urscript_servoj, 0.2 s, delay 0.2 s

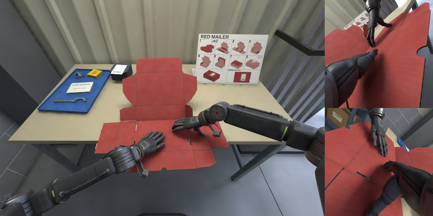R joints 65 49 -88 97 96 -44 -43, 479 -124 776, 2 1 -100, 16 99 1, 81, tips 12 -32 88, 18 111 89, 4 112 89, -10 111 88, -26 105 70. L joints 18 40 -58 124 9 -56 37, 402 45 753, 17 -12 -98, -80 56 -21, 26, tips 47 -87 62, 23 -122 80, 3 -129 85, -15 -122 81, -33 -105 70. Torso joints 666. Base. Head 0 47. Camera 128 0 1336, 68 0 -73, 0 -100 0
servoj([1.1293, 0.8496, -1.5279, 1.6984, 1.6680, -0.7762, -0.7553]) # right
rq_move(0) # right
set_thumb([0.012, -0.032, 0.088]) # right
set_index([0.018, 0.111, 0.089]) # right
set_middle([0.004, 0.112, 0.089]) # right
set_ring([-0.010, 0.111, 0.088]) # right
set_little([-0.026, 0.105, 0.070]) # right
servoj([0.3103, 0.6897, -1.0036, 2.1698, 0.1555, -0.9689, 0.6409]) # left
rq_move(173) # left
set_thumb([0.047, -0.087, 0.062]) # left
set_index([0.023, -0.122, 0.080]) # left
set_middle([0.003, -0.129, 0.085]) # left
set_ring([-0.015, -0.122, 0.081]) # left
set_little([-0.033, -0.105, 0.070]) # left
set_torso([0.666])
set_base([0.000, 0.000, 0.0000])
set_head([0.0016, 0.8216])

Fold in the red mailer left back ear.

servoj([1.1265, 0.8377, -1.5361, 1.6844, 1.6611, -0.7801, -0.7513]) # right
set_thumb([0.013, -0.031, 0.089]) # right
set_index([0.017, 0.110, 0.090]) # right
set_middle([0.003, 0.108, 0.093]) # right
servoj([0.3967, 0.8664, -0.9784, 2.1916, 0.4717, -0.9063, 0.5363]) # left
rq_move(207) # left
set_thumb([0.047, -0.087, 0.063]) # left
set_middle([0.004, -0.108, 0.103]) # left
set_ring([-0.015, -0.122, 0.082]) # left
set_little([-0.034, -0.105, 0.070]) # left
set_torso([0.665])
set_base([0.000, 0.000, 0.0003])
set_head([-0.0007, 0.8216])
